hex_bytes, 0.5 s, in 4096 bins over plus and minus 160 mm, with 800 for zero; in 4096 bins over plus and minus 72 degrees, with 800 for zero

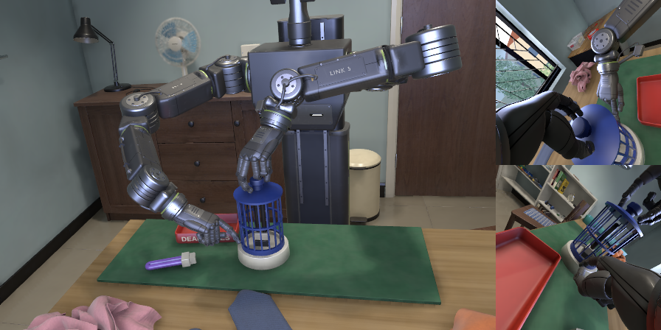R -129 546 837, 15 99 -3, 96 -15 -22, 0, tips 27 66 79, 25 98 99, 4 34 53, -8 31 49, -18 31 46. L -17 388 826, 0 100 0, 73 0 68, 42, tips 12 -12 104, 20 -66 105, 5 -66 106, -8 -33 55, -18 -33 50. Camera 1357, -4 39 92, 100 9 0

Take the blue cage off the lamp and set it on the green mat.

8007FF800800800800FFF8008008007F87D38018008008008008008008008008008017FF800800800800EA18117167D57F78B37EC8018B67DE8008057EE800800800
